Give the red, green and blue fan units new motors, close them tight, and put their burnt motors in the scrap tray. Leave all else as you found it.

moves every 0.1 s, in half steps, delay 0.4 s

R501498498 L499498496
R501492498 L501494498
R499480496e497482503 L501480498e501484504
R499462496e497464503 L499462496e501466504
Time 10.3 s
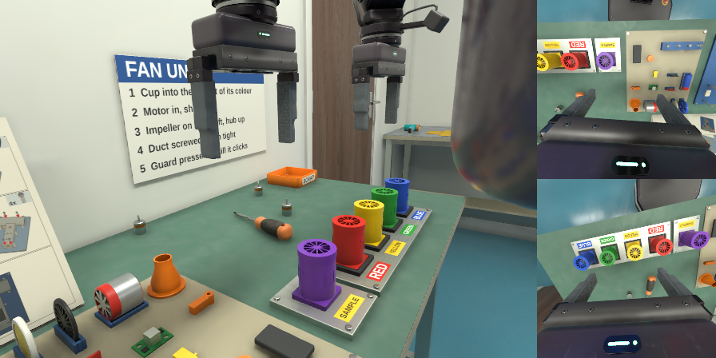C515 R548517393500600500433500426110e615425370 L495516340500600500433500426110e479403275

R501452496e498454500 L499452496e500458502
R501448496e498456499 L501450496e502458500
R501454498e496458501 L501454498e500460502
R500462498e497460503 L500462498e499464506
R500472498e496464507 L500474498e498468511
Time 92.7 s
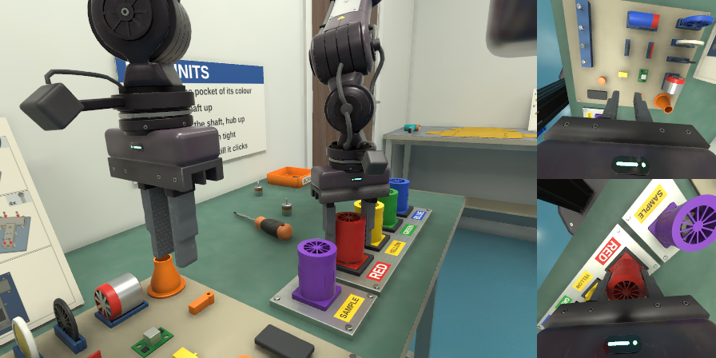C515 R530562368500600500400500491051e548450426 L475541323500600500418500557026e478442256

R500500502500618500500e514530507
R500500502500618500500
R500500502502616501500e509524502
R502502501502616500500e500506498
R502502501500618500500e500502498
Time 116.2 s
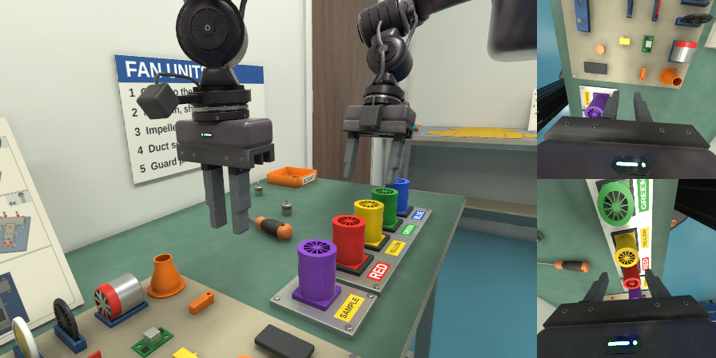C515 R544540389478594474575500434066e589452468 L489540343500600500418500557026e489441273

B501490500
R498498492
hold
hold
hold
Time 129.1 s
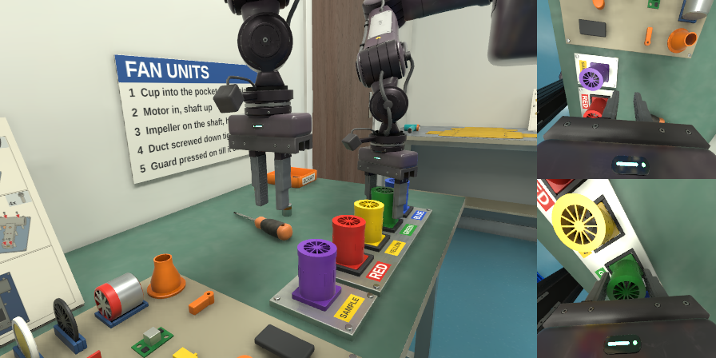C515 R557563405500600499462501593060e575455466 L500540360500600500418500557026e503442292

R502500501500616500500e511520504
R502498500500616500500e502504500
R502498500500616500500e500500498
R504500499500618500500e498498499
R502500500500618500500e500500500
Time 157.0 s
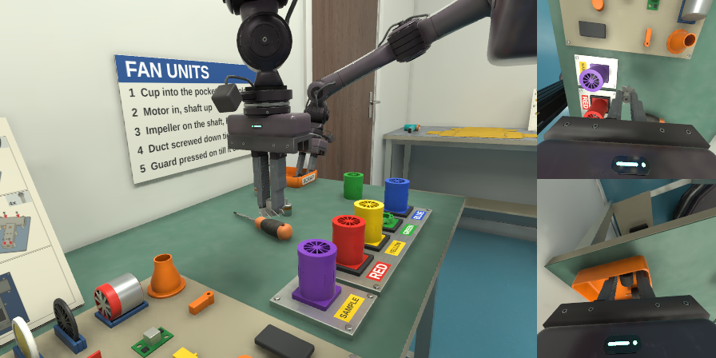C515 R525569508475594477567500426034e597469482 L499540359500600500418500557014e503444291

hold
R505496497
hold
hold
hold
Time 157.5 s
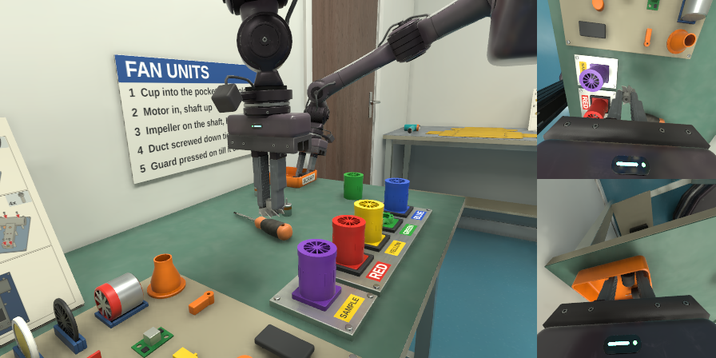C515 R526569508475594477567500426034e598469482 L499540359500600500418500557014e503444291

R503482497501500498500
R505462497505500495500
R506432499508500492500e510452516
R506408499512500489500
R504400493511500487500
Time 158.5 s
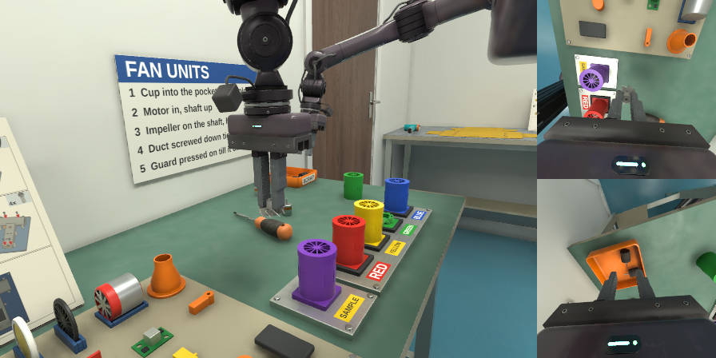C515 R526547507484598486567500426034e602456488 L500540359500600500418500557014e503443291

R476500393505500495500e460502481
R476500391503500495500e451494475
R474498393503500495500e443490468
R474498393503500495500e441490461
R477500395503500495500e440486455
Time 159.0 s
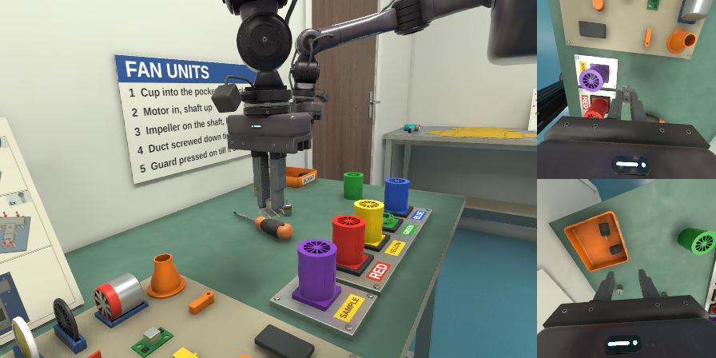C515 R521540484491599492567500425043e600451487 L499540359500600500418500557014e503443291

R477498395505500495500e436488446
R479500394505500495500e436486437
R477502396503500497500e439486434
R480512410503500497500e446504437
R485530428e453522441
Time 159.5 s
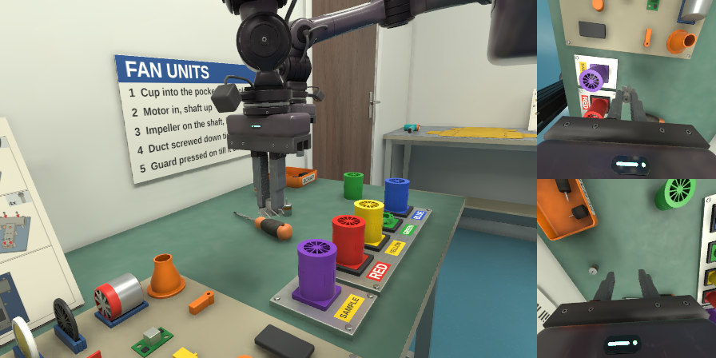C515 R514540455496600496567500425043e586448478 L499541359500600500418500557014e503444291

R491554455501500498500e468536452 Le497502503
R497566480
R502556493
R502532500
R504516501
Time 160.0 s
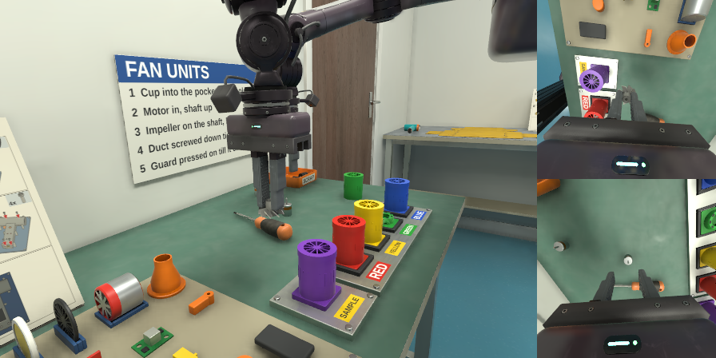C515 R507545430500600500566500425043e571448461 L499540359500600500418500557014e503443292

hold
hold
hold
hold
hold
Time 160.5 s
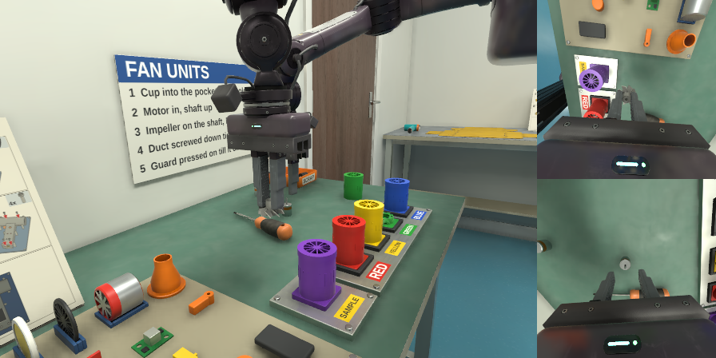C515 R507557429500600500566500425043e568455457 L499540359500600500418500557014e503444291

R502498501
R503498503
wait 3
R507508504
R511520510
R508536508
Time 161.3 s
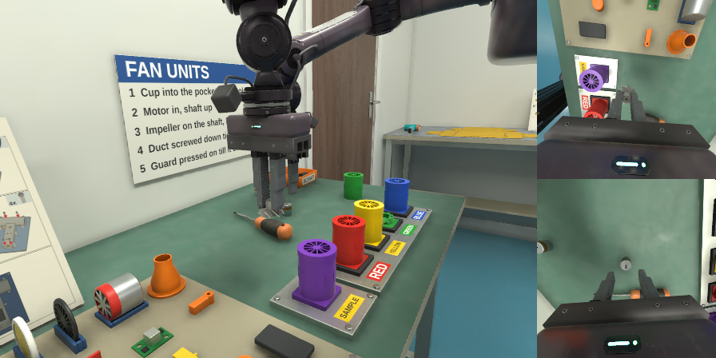C515 R507556429500600500566500425043e569455457 L499540359500600500418500557014e503444291

R505546505
R504538499
R502524500
R502510501
hold
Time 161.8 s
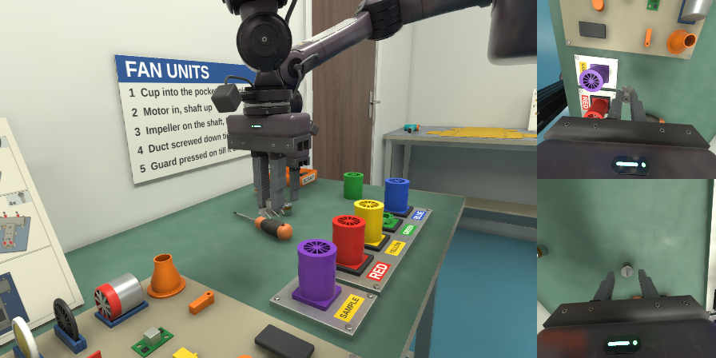C515 R508563431500600500567500425043e569458457 L499540359500600500418500557014e503444291

hold
R504498501500500500471
hold
hold
hold
hold
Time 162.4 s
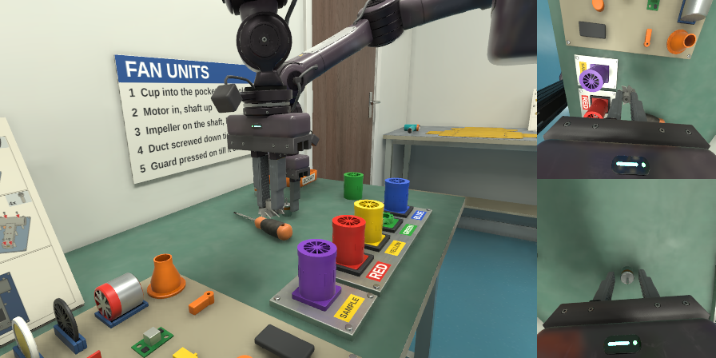C515 R508567430500600500567500425043e569462455 L499540359500600500418500557014e503444291

hold
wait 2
R502482500
R502460500
R504428501e499458515
R506406499e502442518
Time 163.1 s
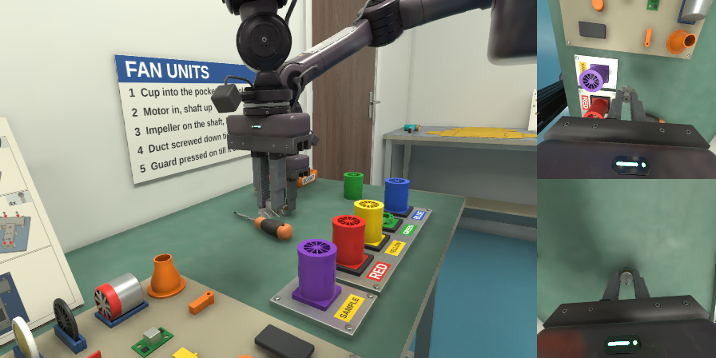C515 R508567430500600500567500425023e569462455 L499540359500600500418500557014e503444291

R515404494
R530416487500498500500e513444521
R556446474e519452526
R581472460500498498500e521476526
R595490450500496498500e524492531
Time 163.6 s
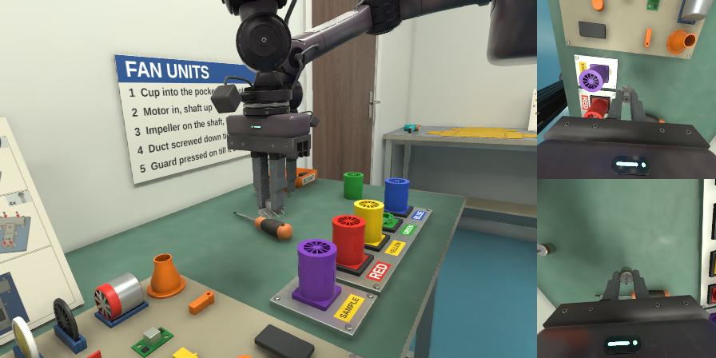C515 R508553430500600500567500425023e570453459 L499540359500600500418500557014e503444291

R599496450e521500526
R603500449500498500500e517506521
R600500447500496500500e509508510
R597504450500496498500e503506505
R591510451e495502495
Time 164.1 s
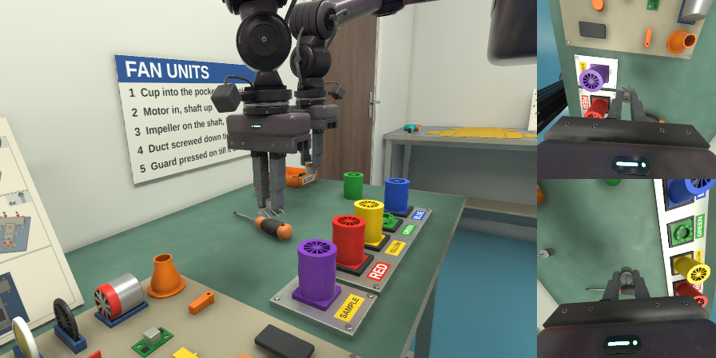C515 R525540422500600500568500427023e576443467 L499540359500600500418500557014e503444291

R572532464500498498500e492520492
R544548479e490530492
R522546491e495532495
R506532499e498520499
R502518500e497510497
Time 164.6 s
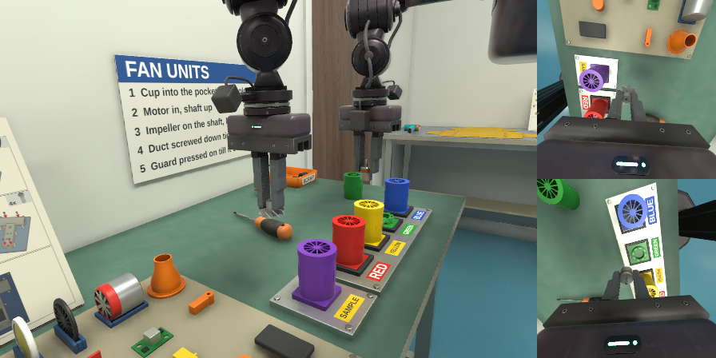C515 R551542408500600500570500429023e578444470 L499541359500600500418500557014e503443292

R502504500
hold
hold
R504510501
R506524501
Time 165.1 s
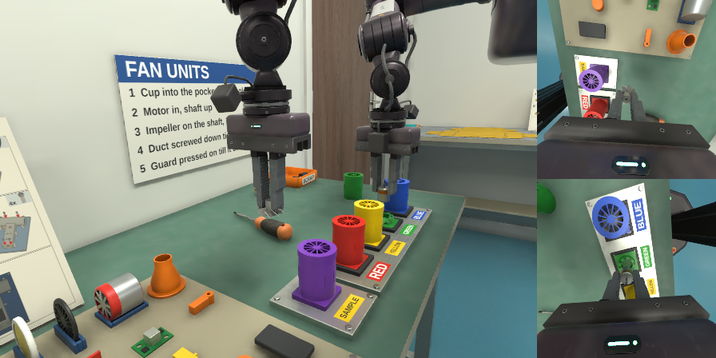C515 R557552405501600500570500429023e576450468 L499540359500600500418500557014e503443291

R504530501
R502532501
R502528500499500502500
R504522499
R502518501
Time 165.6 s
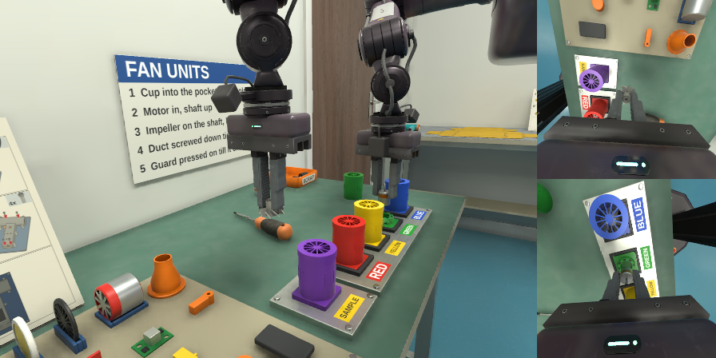C515 R557554405501600500570500429023e576452468 L499540359500600500418500557014e503444291

R502514501500500500512
R504508499
hold
hold
hold
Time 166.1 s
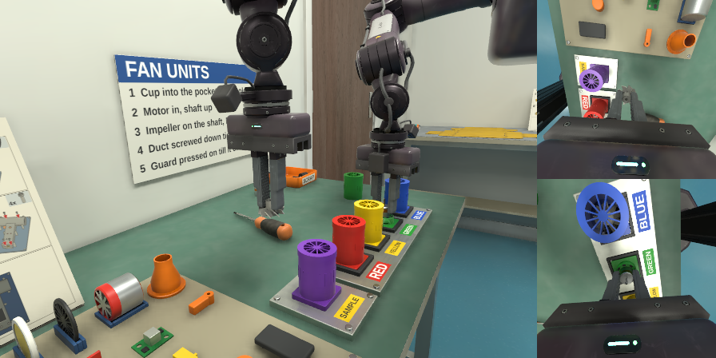C515 R557562405500600500570500429023e576457467 L499540359500600500418500557014e503444291

hold
R502482501 L514498509
R502462501 L527498520
R502434501500498500500e502456508 L548498536
R501414506500494500500e505438511 L567498550
R501418522500478500500e520440524 L578498559
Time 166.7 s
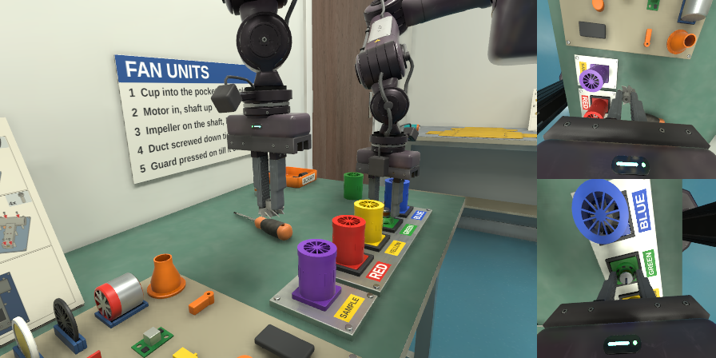C515 R558563405500600500571500429035e576458467 L499540359500600500418500557014e503444291

R502436543500456500532e532446529 L583500562
R500464570500428500500 L583500562
R499484591500408500500 L582498560
R499494599500400500500 L580496561
R499500599500396500500e560464535 L580498561e503500606
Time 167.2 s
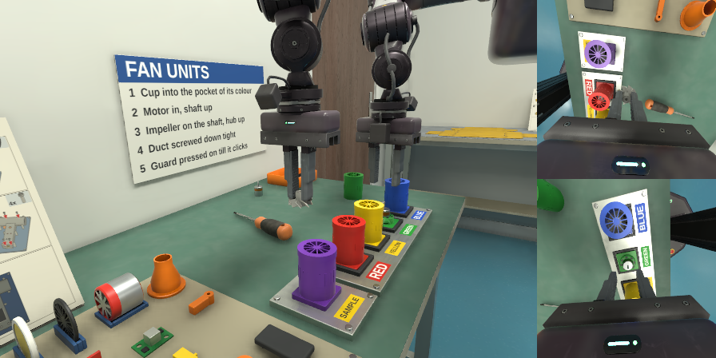C515 R557545407500600500576500435035e578445471 L513540370500600500418500557014e498443305

R499500597500398500500e556464526 L578498559e511484615
R498498595500398500500e553470522 L577500556e521486612
R498502595500398502500e545476516 L576502558e528502600
R498508593502402501500e536484512 L575504556e533514595
R498526570502424500500e522514513 L560518543e530522575
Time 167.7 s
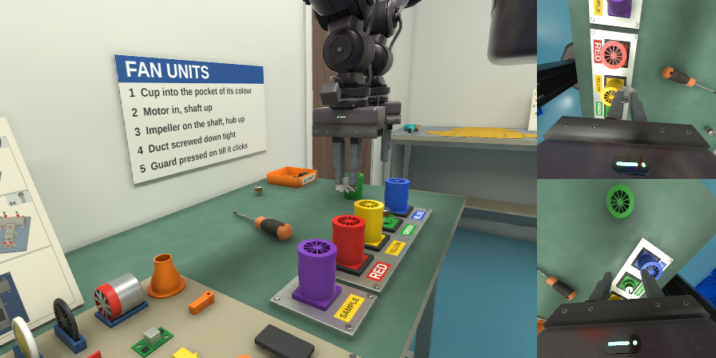C515 R556540431500600499599500513060e594434482 L535540388500600500418500557014e494444334

R498546544500450500500e510544514 L542534529e525528552
R499548521500474500500e505552513 L522536513
R499534504e502548510 L506528501
R501518496502498501500e499530504 L499516496
Re498512500
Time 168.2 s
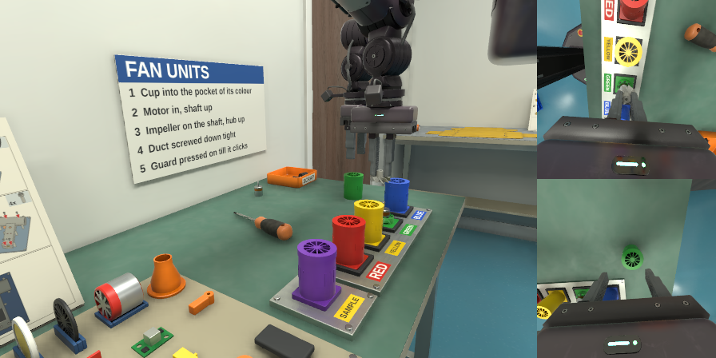C515 R555543456500600500553500585067e606430487 L555543403500600499418500557014e502445361

hold
R500498498
hold
hold
hold
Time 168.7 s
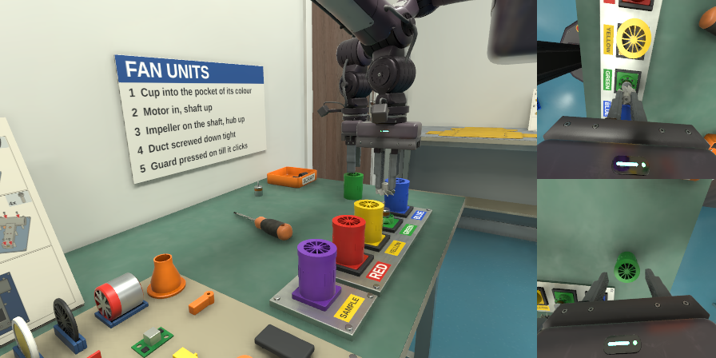C515 R555552459500600500542500591067e607439490 L557549405500600500418500557014e504449365

R499498494 L499498496
hold
hold
R500500498 L501502496
R501508498 L499510496
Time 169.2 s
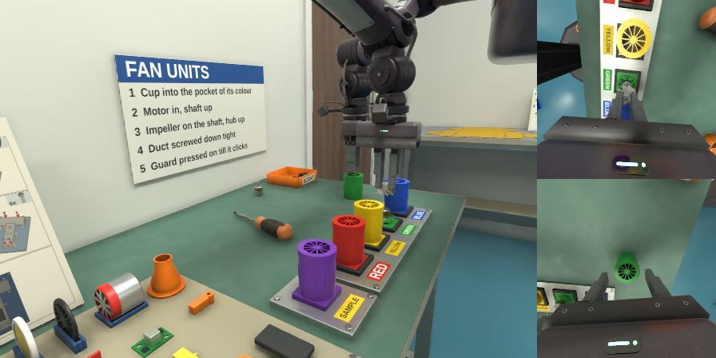C515 R555552459500600500542500591067e607439490 L557549405500600500418500557014e504449365

R503520497e500524502 L499520496
R501536498e499542502 L499522496
R502548500e492544500 L501520498
R502550500e493542496 L502518500
R501546498e495544497 L501518496
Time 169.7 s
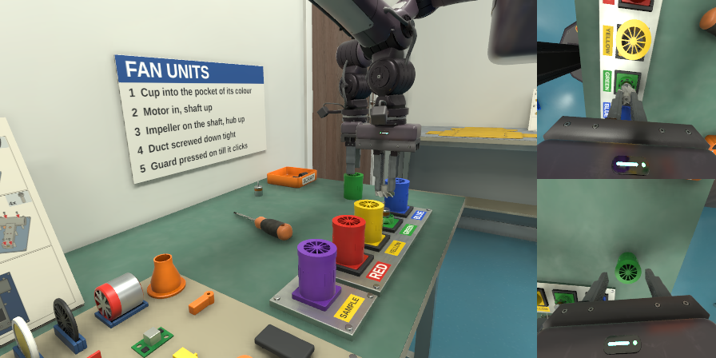C515 R555553459500600500542500591067e607440490 L557551405500600500418500558014e504450365

R501532496e497536497 L499520496
R500520498e495518497 L499526496
R498508500e495508497 L499528496
R500502498e498506499 L499528496
Re498502499 L499526496
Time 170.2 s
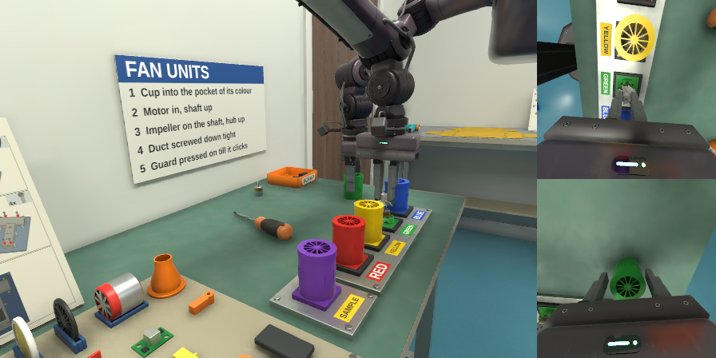C515 R555566459500600500542500591067e606451490 L557555405500600500418500558014e504453365

R501498498500500500479 L499530494
L499530494
hold
hold
hold
